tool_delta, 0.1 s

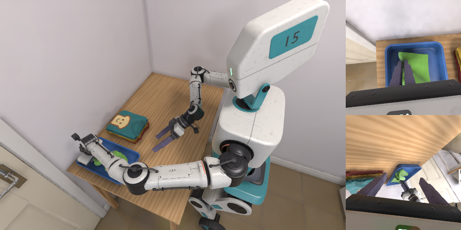R -90 749 496, -75 62 -24, -3 -40 -92, 110. L -455 849 459, -36 91 20, 35 -7 93, 7. Base. Camera 1662, -1 74 68, 100 1 0

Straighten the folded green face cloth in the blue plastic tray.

R500500500 L499500501500500492501 B500500500
